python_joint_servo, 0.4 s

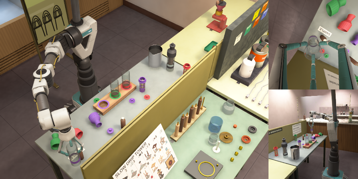R joints 112 52 -101 28 -87 99 65, 645 -611 198, 1 0 -100, 0 100 0, 52, tips 0 -32 199, 28 16 199, -29 17 199. Torso joints 265. Base. Camera 1446 -977 1546, -46 50 -73, 74 67 -1
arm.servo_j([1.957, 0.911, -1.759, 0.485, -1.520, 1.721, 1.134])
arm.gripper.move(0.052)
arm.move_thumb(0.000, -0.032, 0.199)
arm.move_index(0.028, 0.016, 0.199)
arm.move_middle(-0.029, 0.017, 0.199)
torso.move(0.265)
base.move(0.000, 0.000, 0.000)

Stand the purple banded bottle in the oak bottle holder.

arm.servo_j([2.077, 0.884, -1.771, 0.452, -1.564, 1.830, 1.114])
arm.gripper.move(0.037)
arm.move_thumb(0.000, -0.019, 0.196)
arm.move_index(0.013, 0.008, 0.195)
arm.move_middle(-0.013, 0.007, 0.194)
